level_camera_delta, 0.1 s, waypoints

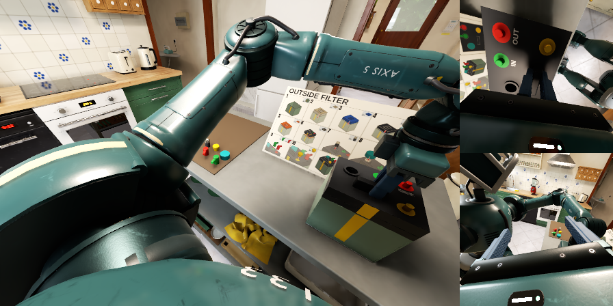R 309 32 24, -89 7 45, 40 -36 84, 110. L 314 264 204, 0 100 -1, -62 0 -79, 16. Base. Head 48 39. Camera 456, 0 63 78, 100 0 0

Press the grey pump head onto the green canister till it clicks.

R499501499 L500500500500501500518 B500500500 E499500
